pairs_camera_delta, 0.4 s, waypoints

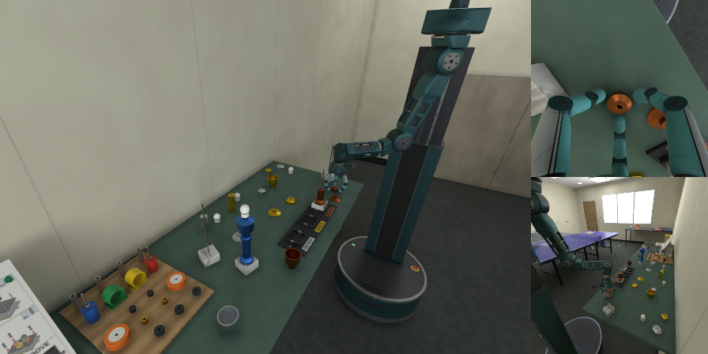R 369 54 1342, -1 88 47, -27 45 -85, 49, tips 0 -33 152, 28 16 152, -29 17 153. Base. Camera 697, 1 -88 -47

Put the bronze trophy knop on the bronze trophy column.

position x=+1 y=+3 z=+2 rotation rx=+0.2 ry=-0.2 rz=+0.1 grip=-4 thumb thumb_x=+0 thumb_y=+3 thumb_z=+0 index index_x=-2 index_y=-1 index_z=+0 middle middle_x=+3 middle_y=-2 middle_z=-1 | base forward=-1 left=+0 turn_left=+0.0
